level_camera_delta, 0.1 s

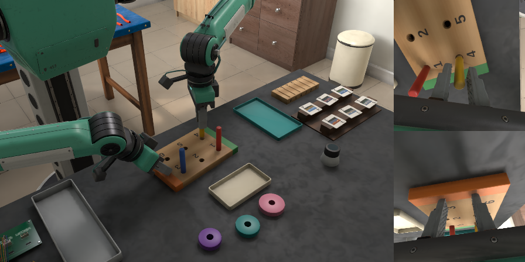R -108 628 672, 43 81 39, -67 0 74, 36. L -6 582 797, 0 100 0, -22 0 98, 23. Camera 1464, -2 61 79, 100 3 0

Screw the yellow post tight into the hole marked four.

R500506500499500501500 L500498499500463500500
